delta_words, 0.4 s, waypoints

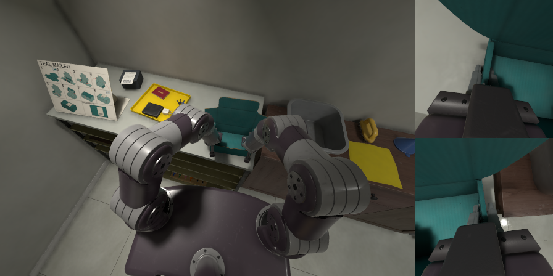R 244 783 455, 26 81 53, 96 -19 -19, 19. L 34 795 497, 7 82 56, 98 4 -18, 15. Base. Head 9 59. Camera 1675, 0 86 52, 100 0 0

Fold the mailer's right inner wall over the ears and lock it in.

R right 2 down 4 away 1 cw 1 tipright 2 open 15 L left 4 down 10 away 1 tipaway 1 ccw 1 tipleft 1 close 7 B500500500 E499499
